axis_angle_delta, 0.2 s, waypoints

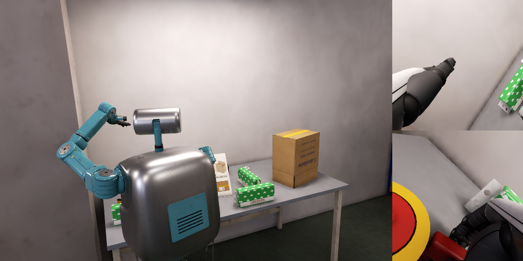R 659 -189 797, 8 3 -100, 98 -18 7, 16, tips 13 28 124, 23 59 125, 7 60 126. L 526 6 1282, 17 -12 -98, -80 56 -21, 31, tips 56 -104 74, 27 -145 95, 4 -154 102. Base. Camera -940 504 1607, 80 -56 -21, -58 -81 -5

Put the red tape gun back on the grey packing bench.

right position: 0.0 0.0 -0.1; rotation: -0.41 0.80 0.45 0.3; gripper: 0.1; thumb: 0.1 2.7 -1.0; index: -0.1 -1.1 -0.4; middle: -0.2 -1.3 -0.6
left position: 0.0 0.0 0.0; thumb: 0.0 0.0 0.0; index: 0.0 0.0 0.1
base: 0.0 0.0 0.0
